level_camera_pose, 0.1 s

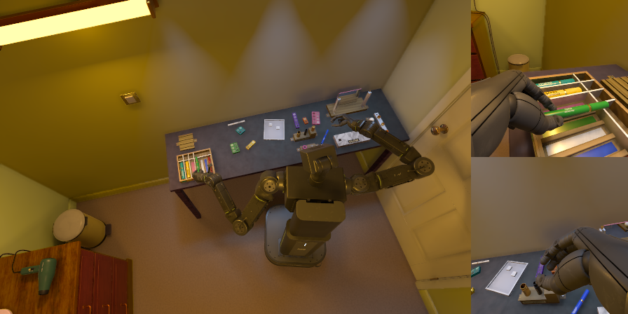R 437 1319 866, -81 58 6, 7 0 100, 14, tips 13 26 104, 20 52 105, 5 52 106, -9 33 56, -18 33 50. L -361 1522 694, -15 69 71, 98 0 21, 2, tips 14 -28 105, 13 -49 106, 6 -37 56, -8 -35 50, -18 -34 45. Base. Camera 1586, -8 89 45, 100 8 0
R609830467419558506507500600014t500500500i500500500m500500500r500500500l500500500 L410881424485569571598500521002t500500500i500500500m500500500r500500500l500500500 B500500500

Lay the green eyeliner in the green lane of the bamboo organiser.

L410881423485569571598500521000t500493498i501507498r500500499
